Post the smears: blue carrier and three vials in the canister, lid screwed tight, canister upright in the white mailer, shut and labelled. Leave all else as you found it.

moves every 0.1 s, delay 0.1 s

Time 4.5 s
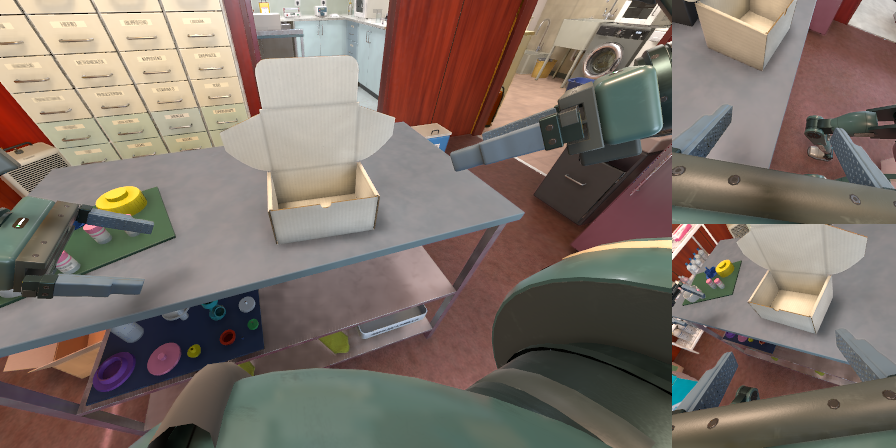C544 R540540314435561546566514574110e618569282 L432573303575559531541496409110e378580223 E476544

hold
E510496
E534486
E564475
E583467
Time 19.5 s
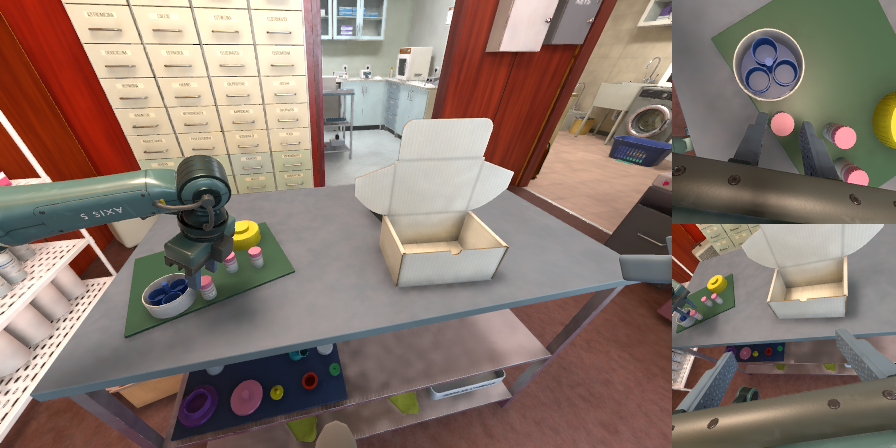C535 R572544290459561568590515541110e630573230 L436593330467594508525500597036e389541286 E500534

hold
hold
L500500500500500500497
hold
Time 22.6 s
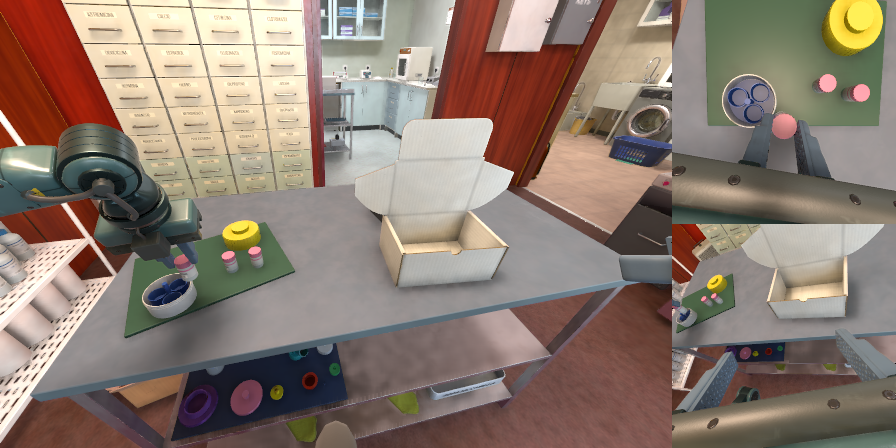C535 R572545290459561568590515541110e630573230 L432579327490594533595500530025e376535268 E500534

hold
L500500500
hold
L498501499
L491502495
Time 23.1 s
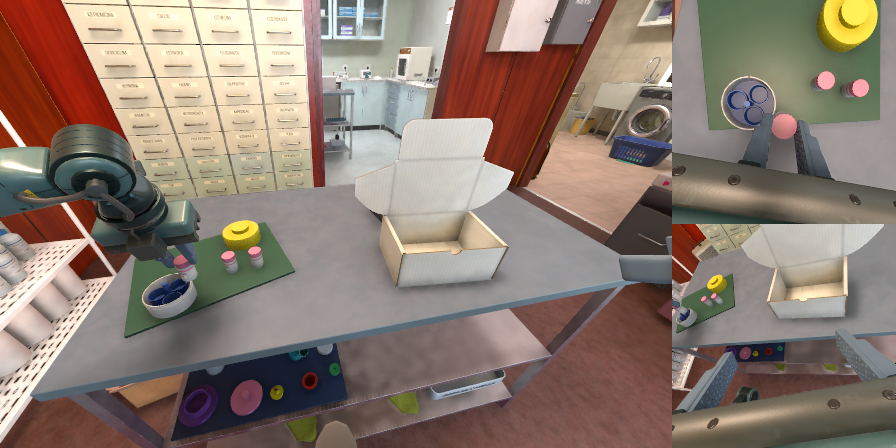C535 R572545290459561568590515541110e630573230 L432579327491594533596500526025e375536267 E500534

L482504492
L477507490
L478510490
L487516494
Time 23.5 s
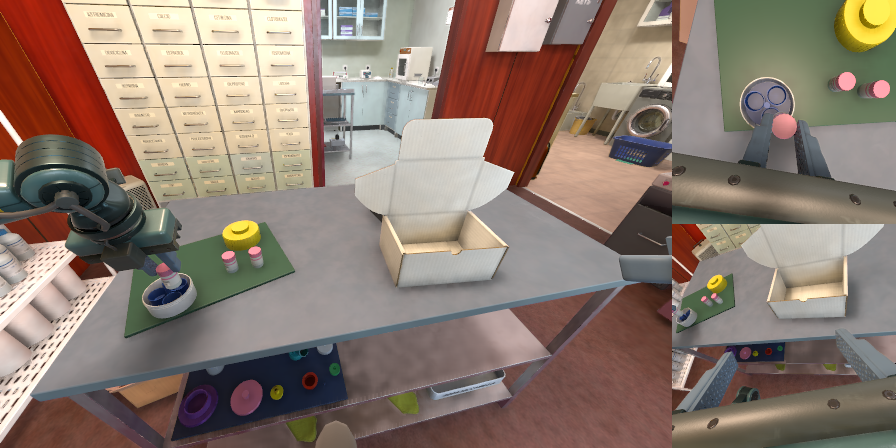C535 R572544290459561568590515541110e630573230 L424582324491594533596500527025e371538260 E500534

L496520498
L500520500
L500516500
L500514500
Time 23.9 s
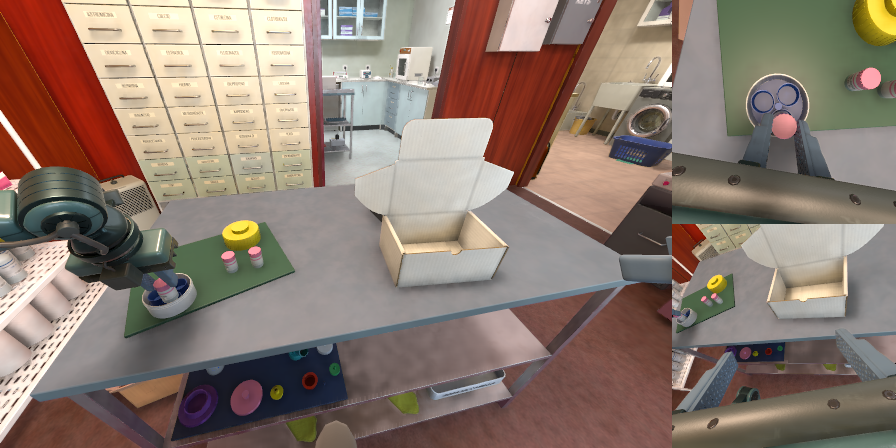C535 R572544290459561568590515541110e630573229 L422590323491594533596500526025e369542256 E500534

L500513500
L500508500
L501502499500500500512
hold
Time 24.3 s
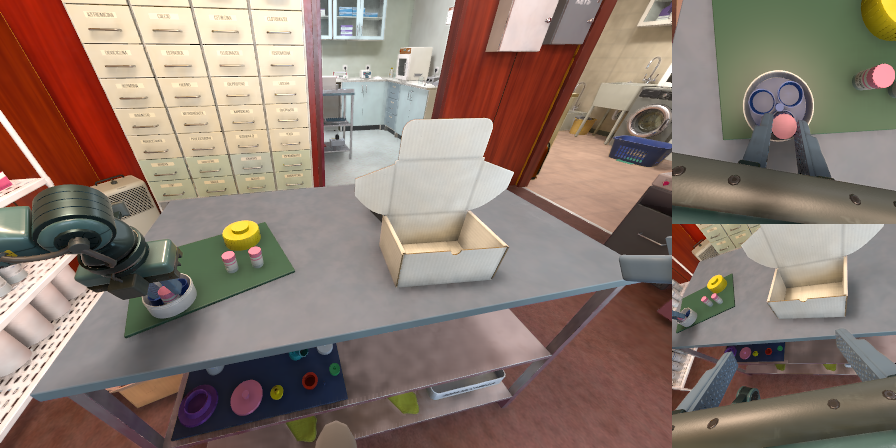C535 R572544290459561568590515541110e630573230 L422594323491594533596500527025e369543256 E500534

hold
hold
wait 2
L500490501
L500478502
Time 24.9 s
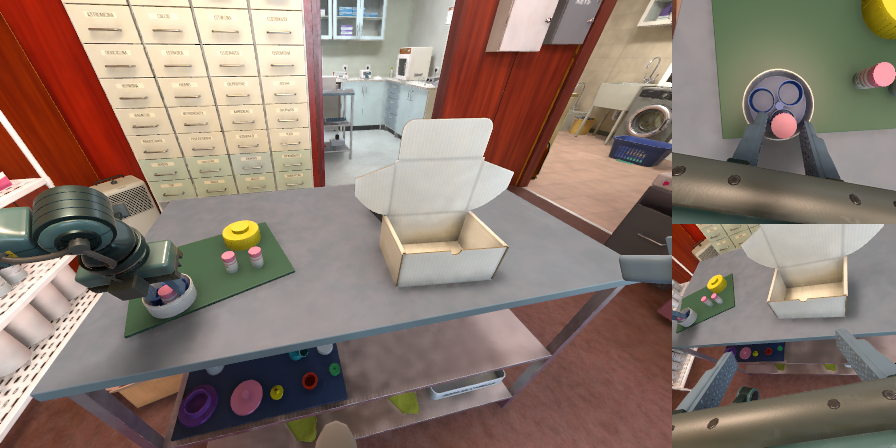C535 R572544290459561568590515541110e630573230 L422594322491594533596500527037e369543256 E500534

L504469505500501500500
L509468511500502500505
L518481523500504500500
L527497533499507500500e519489536
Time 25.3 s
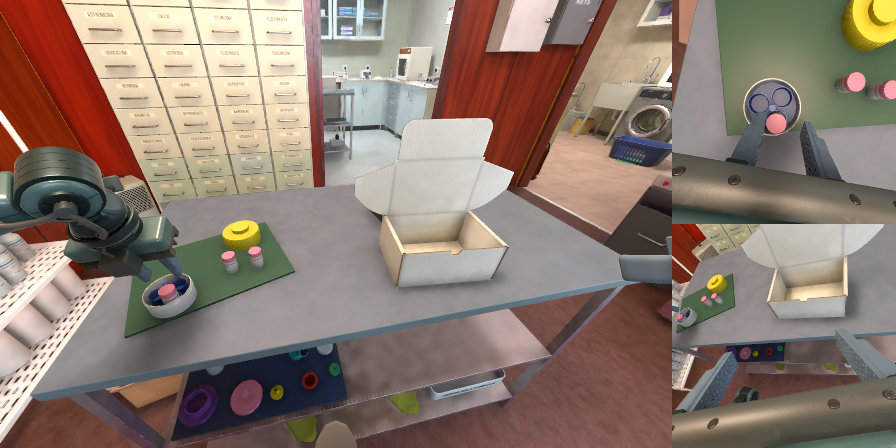C535 R572544290459561568590515541110e630573230 L425581326492594534597500524042e372539263 E500534

L532505538499508500500
L531505536500507500500
L525505530501506500500
L518504522501504500500
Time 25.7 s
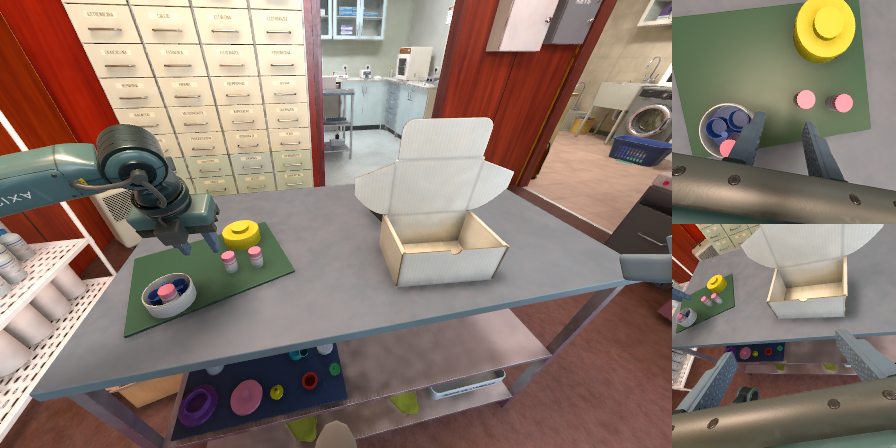C535 R572544290459561568590515541110e630573230 L437582340495594533599500515042e380536275 E500534

L509502511
L503500504500501500500
hold
hold
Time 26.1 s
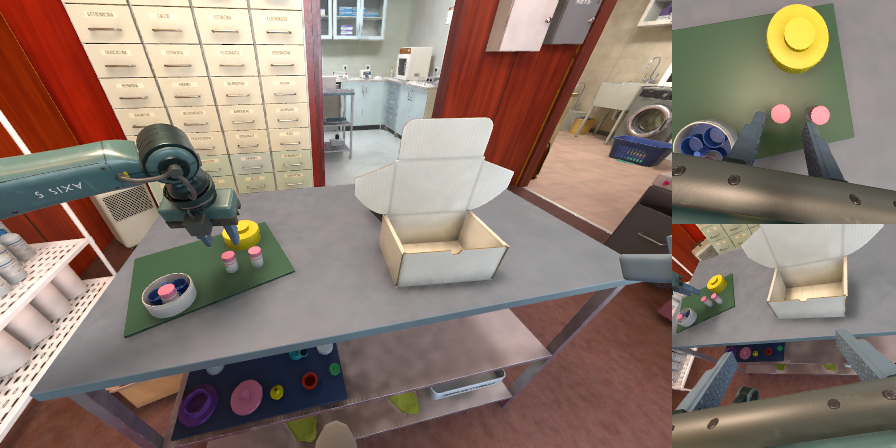C535 R572544290459561568590514541110e630573230 L442583346496594533599500511042e385536281 E500534

L499509502501500500497
L498518504
L497522505500500499497
L498521505500500499497
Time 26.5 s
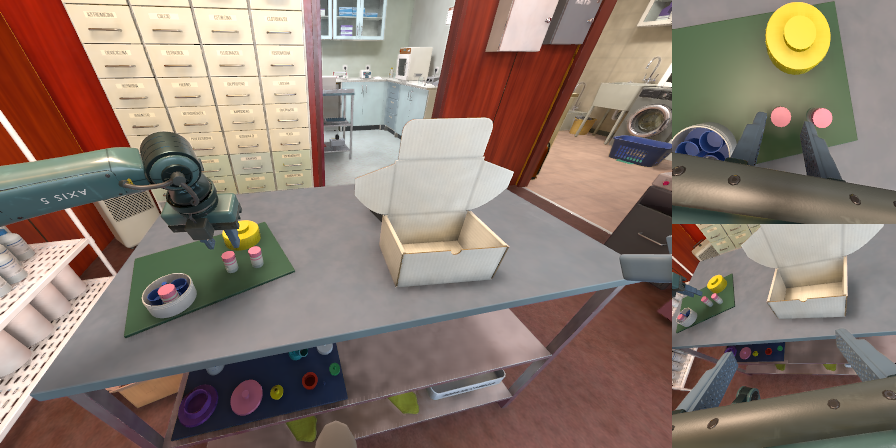C535 R572544290459561568590515541110e630573230 L441587347496594534599500511039e385538281 E500534

L499519503
L500514501
L500507500
hold
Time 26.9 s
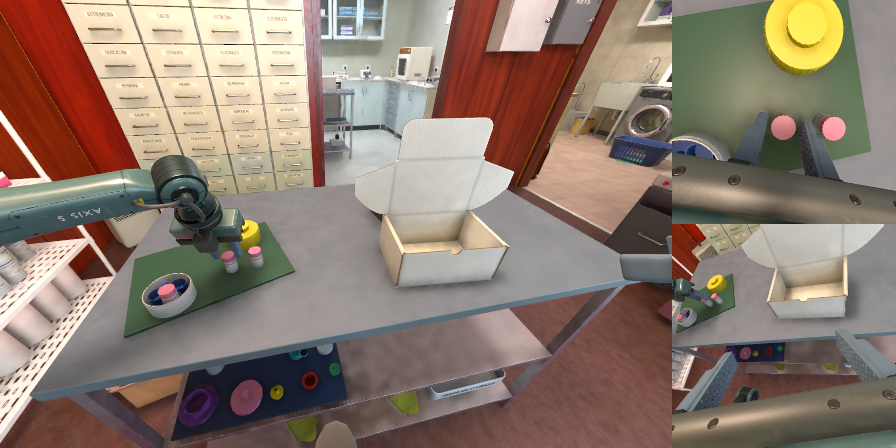C535 R572544290459561568590515541110e630573230 L441595348497594534599500511036e385541281 E500534

hold
L500500500500500500497
hold
L500500500500500500497
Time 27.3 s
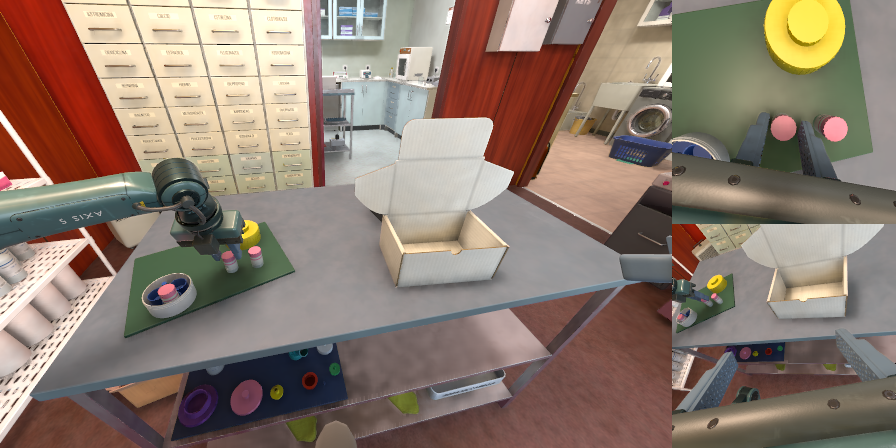C535 R572544290459561568590515541110e630573230 L441595348497594534599500511033e385541281 E500534

hold
L500500500500500500497
hold
L500500500500500500497
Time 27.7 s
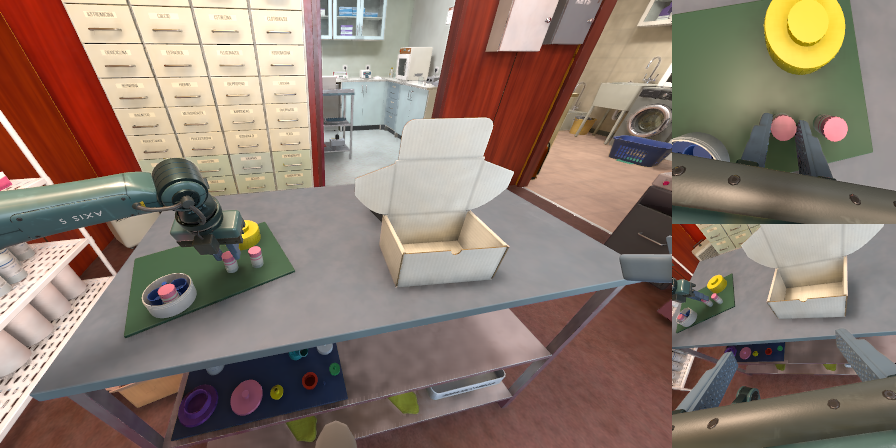C535 R572544290459561568590515541110e630573230 L441595348497594534599500511027e385541281 E500534

hold
L500500500500500500497
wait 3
L500487500
L499474499e500487498
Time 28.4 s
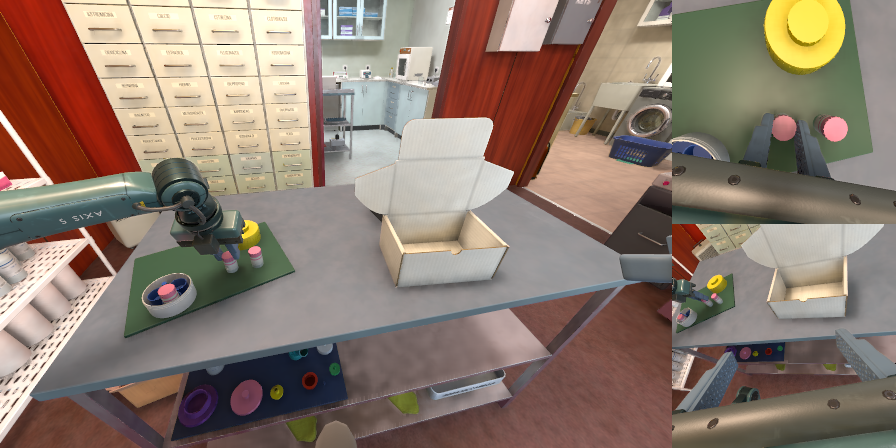C535 R572544290459561568590515541110e630573230 L441595348497594534599500511024e384541281 E500534

L497464495e498484495
L494464488e494486490
L486476473500499500500
L479490461500498500500
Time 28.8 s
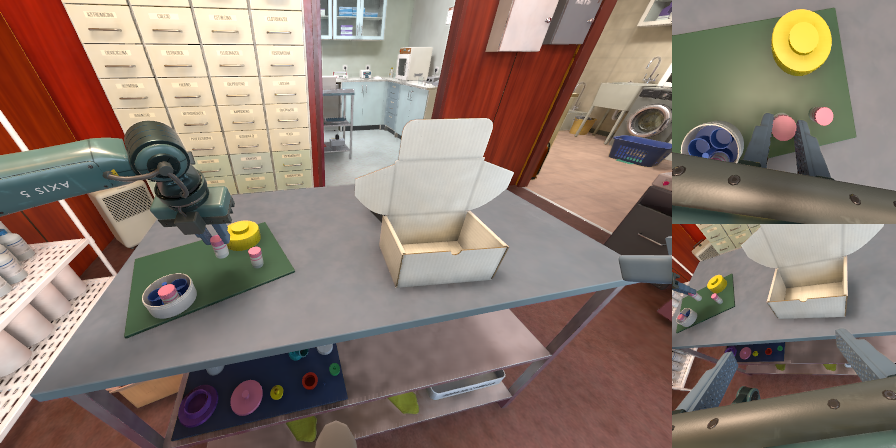C535 R572545290459561568590515541110e630573229 L437580342497594534599500511024e381536276 E500534

L480498463500498500500
L486500472
L493501485
hold
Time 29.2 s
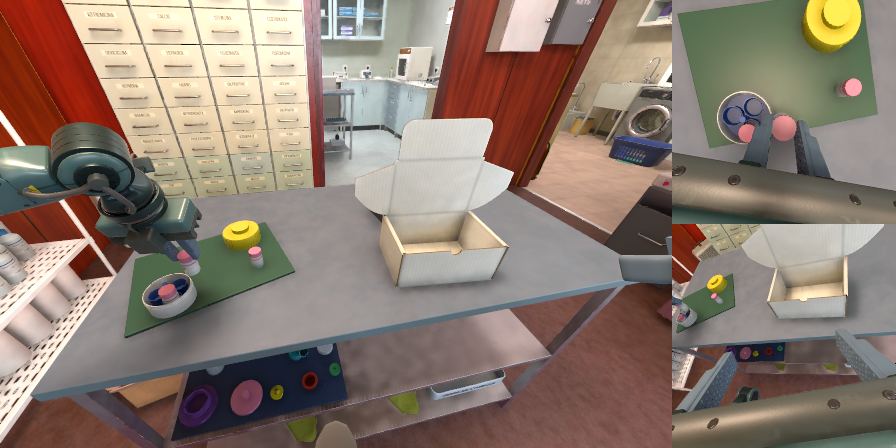C535 R572545290459561568590515541110e630573230 L431580330496594535599499513024e375537266 E500534

hold
hold
L489502502
L479504504
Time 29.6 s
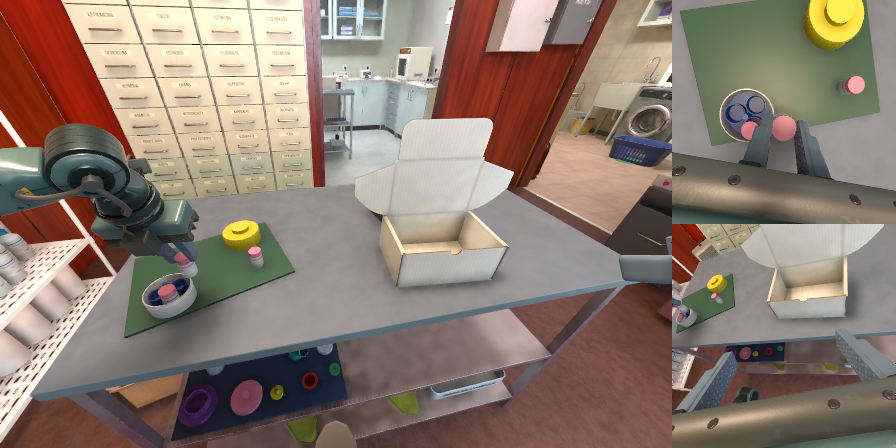C535 R572545290459561568590515541110e630573229 L429580330496594534599500513024e373538264 E500534

L475506505
L476508505
L485515503
L495521501
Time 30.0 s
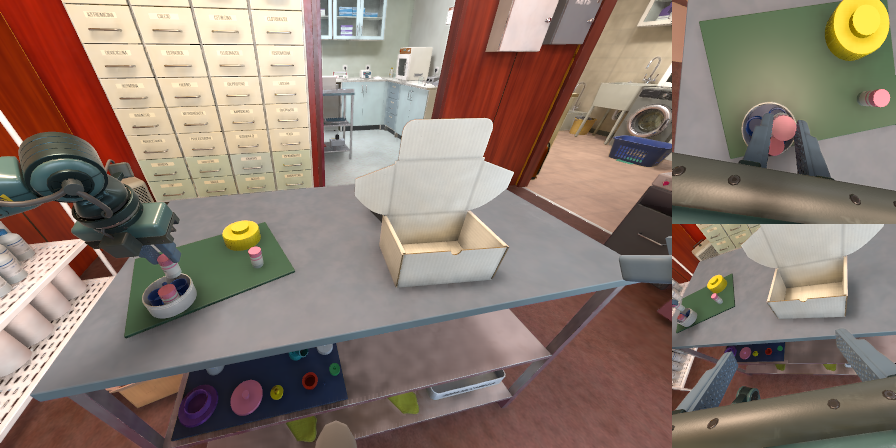C535 R572545290459561568590515541110e630573230 L421583332496594534599499513024e371540260 E500534

L500520500
L500516499
L500514499
L500513500
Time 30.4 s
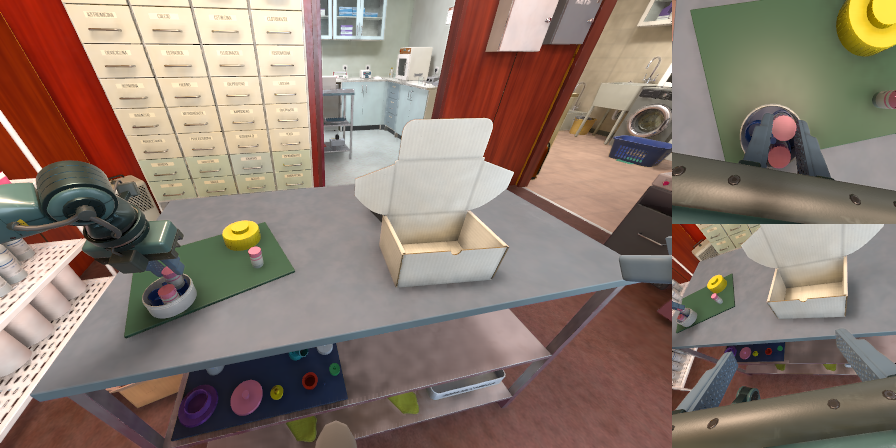C535 R572545290459561568590515541110e630573230 L420591332496594535599499513025e370543259 E500534

L500513500
L499512500498500500512
hold
hold
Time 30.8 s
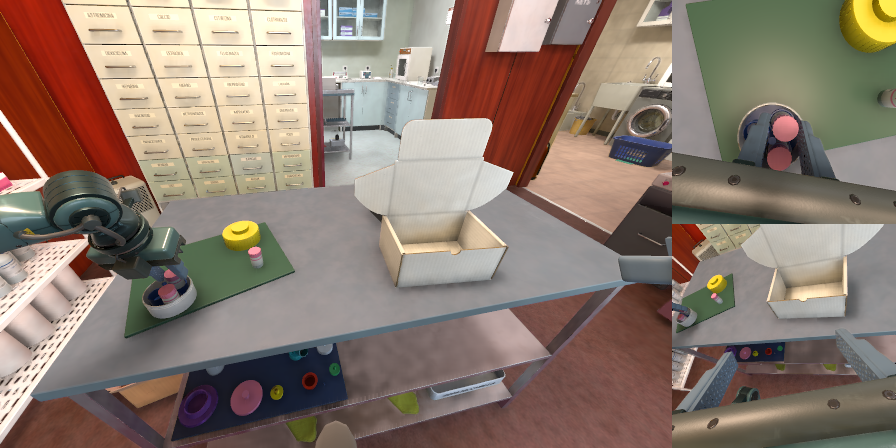C535 R572545290459561568590515541110e630573229 L420594332496594534599500513035e370543258 E500534

hold
hold
hold
L500488500
L500477500e500491499
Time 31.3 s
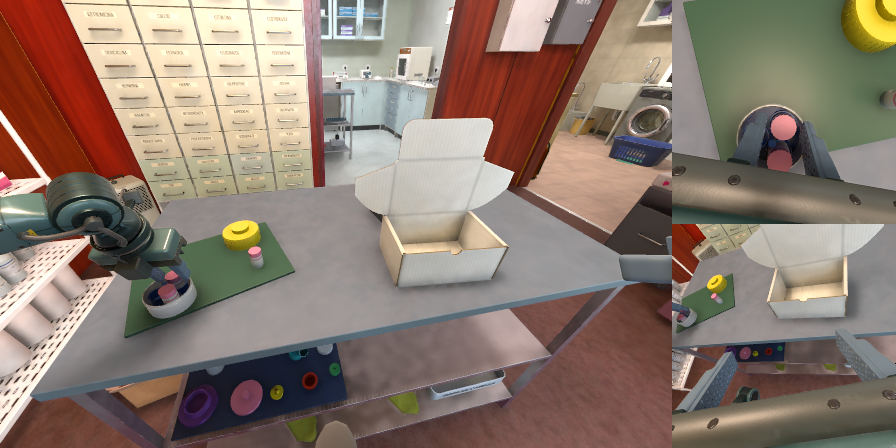C535 R572544290459561568590515541110e630573229 L420594332496594534599500513037e370544259 E500534

L503470502500502500500e502489503
L507470505500506500505e503491506
L513481508500514500500e504493508
L517493510500522500500
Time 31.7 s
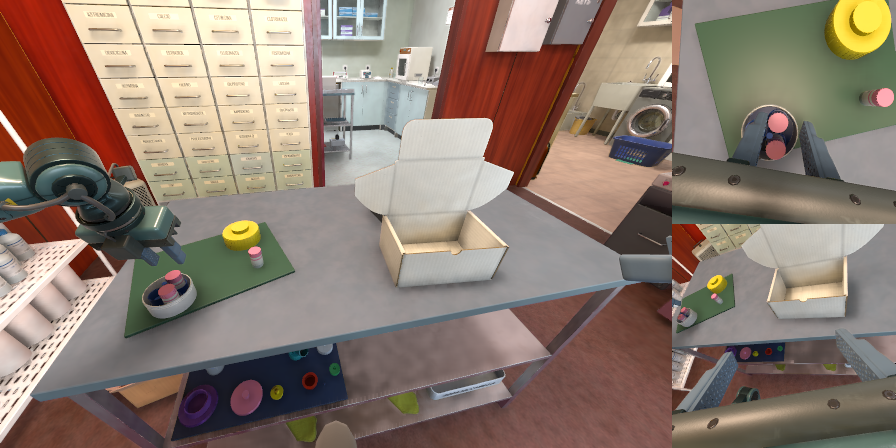C535 R572544290459561568590515541110e630573230 L422583333497594534600500509039e371540260 E500534

L519499511500525500500
L521501511500525500500
L521502511500525500500
L521503511500526500500
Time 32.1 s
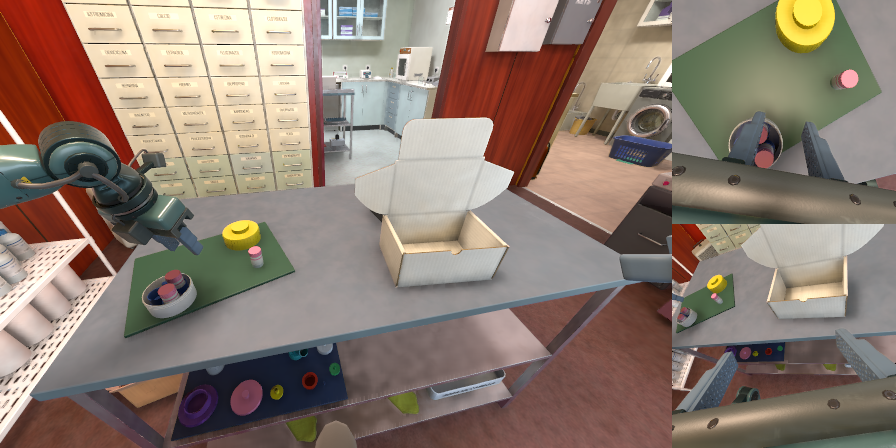C535 R572544290459561568590515541110e630573230 L430580338509594533596500474042e374539265 E500534

L521502511500526500500
L521502512500525500500
L521502511500525500500
L521502511500526500500e512498517
